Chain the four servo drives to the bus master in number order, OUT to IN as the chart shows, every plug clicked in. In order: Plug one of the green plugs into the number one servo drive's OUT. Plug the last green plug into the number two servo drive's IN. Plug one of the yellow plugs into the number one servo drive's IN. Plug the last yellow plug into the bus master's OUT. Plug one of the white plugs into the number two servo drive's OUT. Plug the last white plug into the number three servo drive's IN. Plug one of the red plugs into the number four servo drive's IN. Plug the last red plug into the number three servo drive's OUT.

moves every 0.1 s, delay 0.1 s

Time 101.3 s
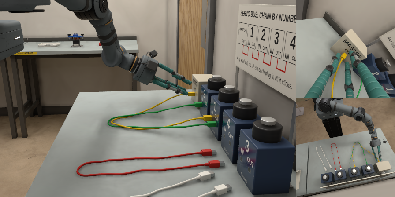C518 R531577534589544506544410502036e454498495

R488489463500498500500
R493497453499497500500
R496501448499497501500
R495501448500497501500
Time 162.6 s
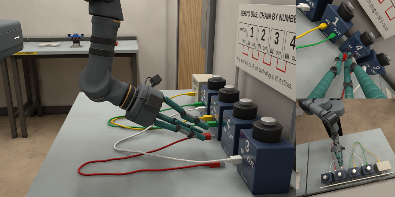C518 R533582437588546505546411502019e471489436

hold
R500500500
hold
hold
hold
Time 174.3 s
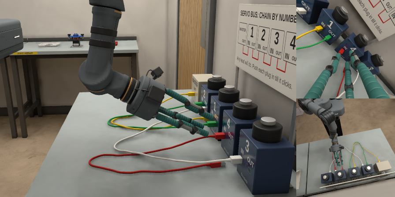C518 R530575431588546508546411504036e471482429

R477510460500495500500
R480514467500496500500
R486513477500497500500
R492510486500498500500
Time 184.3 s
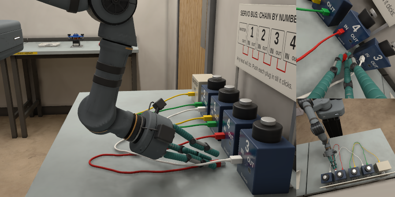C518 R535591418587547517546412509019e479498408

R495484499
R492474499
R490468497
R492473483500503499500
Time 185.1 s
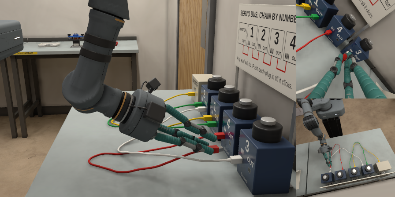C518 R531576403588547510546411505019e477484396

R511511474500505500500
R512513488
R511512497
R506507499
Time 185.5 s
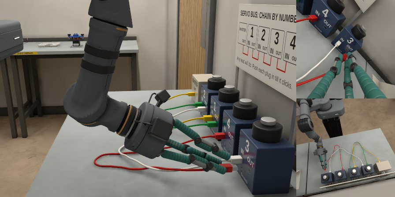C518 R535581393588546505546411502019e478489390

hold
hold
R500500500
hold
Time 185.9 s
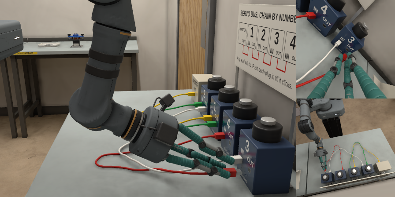C518 R536582393588547505547412502019e479489390

hold
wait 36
R506500503
R512500505500501500500
R512500504
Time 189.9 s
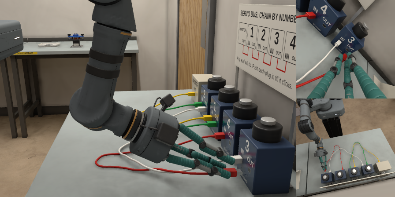C518 R538582394588546505546411502019e480489391

R509500502
R508500500
R508500499
R510500501
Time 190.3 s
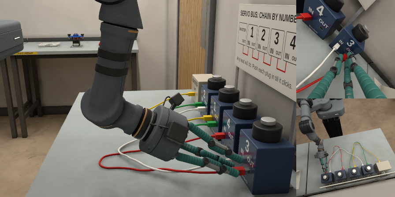C518 R542582395588547504547412502019e481489391

R512500501
R513499501
R515499501
R513500501
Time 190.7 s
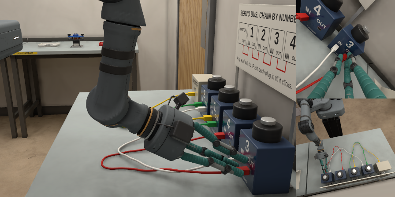C518 R544582395588548504548412502019e482488391

R511500501
R507500501
R503500501
R500500500
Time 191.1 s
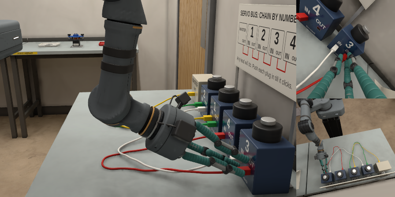C518 R544582395588548504548412502019e482488392

R498500500
hold
hold
hold
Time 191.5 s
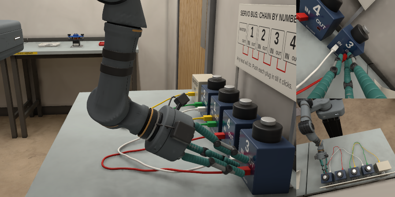C518 R544582395588546504546411502019e481489391

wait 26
R498499500500500500517
hold
hold
hold
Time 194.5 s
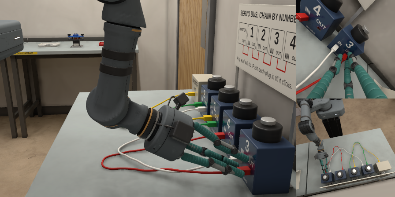C518 R544582395588547504546411502030e481488392

hold
R498497500
R493492500500500500534
R488485499
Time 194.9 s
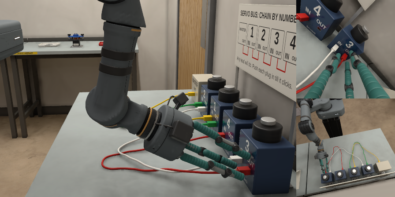C518 R543581395588547504547412502036e481487392

R484480499
R482478498500500505500
R482479499500499511500
R482480499499499515500
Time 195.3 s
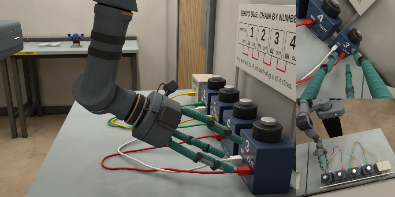C518 R536572394586551504551414502065e478473391

R482481499499500517500
R481481500499500517500
R481482499499499517500
R483484499499499515500
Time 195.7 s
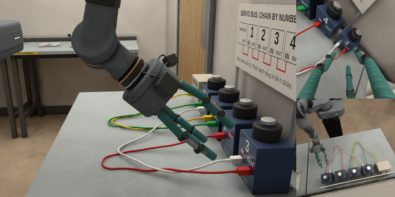C518 R528564394571570504570429503070e475450390

R487488499499500511500
R492493500499500507500
R497497500
hold
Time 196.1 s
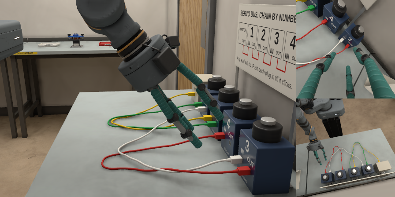C518 R523559394561579504579439504070e472442390

hold
hold
hold
hold
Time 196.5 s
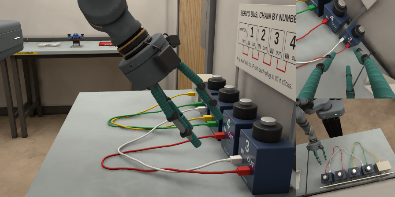C518 R523559393560580504579439504070e472442390

hold
hold
hold
hold
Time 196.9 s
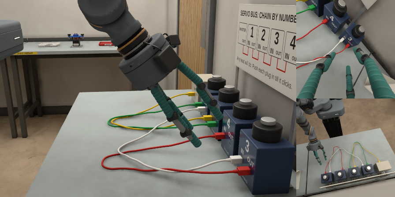C518 R523559394561580504579439504070e472442390

done
